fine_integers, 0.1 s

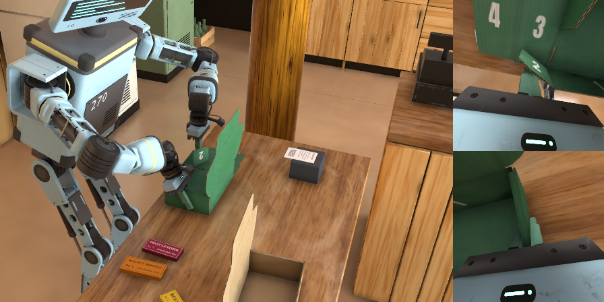R 480 -118 26, 49 2 -87, 3 -100 0, 9. L 380 169 54, 0 0 -100, 3 -100 0, 0. Base. Camera 1094 -1428 1148, -30 79 -53, 93 37 4
47992,-11845,2583,-30289,-476,-7869,897,38041,16929,5415,-31370,-428,35,0,0,0,0

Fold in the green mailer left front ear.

47961,-12000,1377,-30214,-479,-8049,422,41248,15085,5416,-31373,-434,24,39,5,1,0
